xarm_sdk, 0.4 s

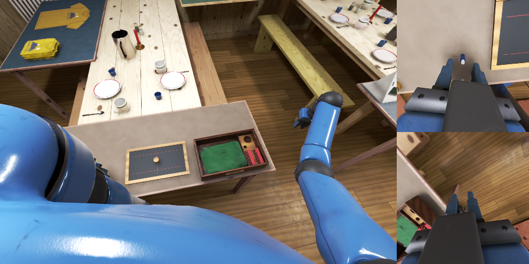R 688 -327 162, 17 1 -98, 8 -100 0, 22. L 193 538 90, 14 3 -99, 19 -98 0, 42. Base. Camera 95 20 867, 49 15 -86, 29 -96 0
right.set_servo_cartesian([687.7, -327.3, 161.9, 179.9, -10.0, 4.8])
right.set_gripper_position(196)
left.set_servo_cartesian([193.1, 538.0, 90.2, -180.0, -8.0, 10.7])
left.set_gripper_position(380)
base.move(0.0, 0.0, 0.0)

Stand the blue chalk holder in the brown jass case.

right.set_servo_cartesian([687.7, -327.0, 162.0, 179.9, -10.0, 4.8])
left.set_servo_cartesian([194.0, 537.9, 60.3, -179.9, -8.0, 10.7])
base.move(0.0, 0.1, 0.0)
